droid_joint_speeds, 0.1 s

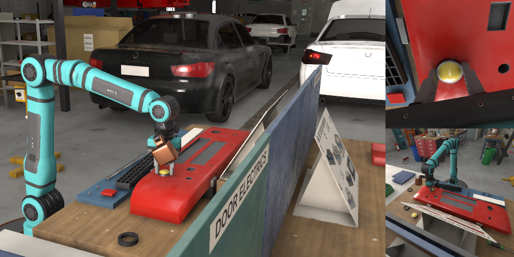R joints -2 1 103 0 76 76, 662 18 78, 0 -1 -100, 96 28 0, 42. Camera 1331 -1111 619, -43 86 -28, 89 45 2

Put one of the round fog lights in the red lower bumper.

[0.01, -0.01, 0.01, 0.00, 0.00, -0.01, 0.71]
